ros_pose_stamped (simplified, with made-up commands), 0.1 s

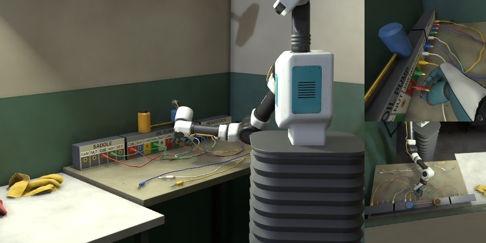R 489 -605 873, 61 -35 -71, -66 -72 -21, 2, tips 16 35 124, 16 60 125, 6 44 67, -10 42 59, -22 41 54. Base. Camera 237 1724 1442, 9 -98 -20, -100 -9 -1
pose: {position: {x: 0.4890, y: -0.6052, z: 0.8732}, orientation: {x: 0.847, y: -0.372, z: 0.378, w: 0.042}}
gripper: {position: 0.0022}
thumb: {thumb_x: 0.0157, thumb_y: 0.0349, thumb_z: 0.1244}
index: {index_x: 0.0158, index_y: 0.0596, index_z: 0.1253}
middle: {middle_x: 0.0062, middle_y: 0.0445, middle_z: 0.0665}
ring: {ring_x: -0.0102, ring_y: 0.0419, ring_z: 0.0592}
little: {little_x: -0.0216, little_y: 0.0406, little_z: 0.0538}
base: {forward: 0.0000, left: 0.0000, turn_left: 0.000}

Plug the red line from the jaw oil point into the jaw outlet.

pose: {position: {x: 0.4919, y: -0.6070, z: 0.8732}, orientation: {x: 0.847, y: -0.372, z: 0.378, w: 0.042}}
gripper: {position: 0.0006}
thumb: {thumb_x: 0.0182, thumb_y: 0.0519, thumb_z: 0.1178}
index: {index_x: 0.0184, index_y: 0.0431, index_z: 0.1193}
middle: {middle_x: 0.0061, middle_y: 0.0445, middle_z: 0.0671}
ring: {ring_x: -0.0102, ring_y: 0.0420, ring_z: 0.0592}
little: {little_x: -0.0208, little_y: 0.0401, little_z: 0.0538}
base: {forward: 0.0002, left: -0.0001, turn_left: 0.000}
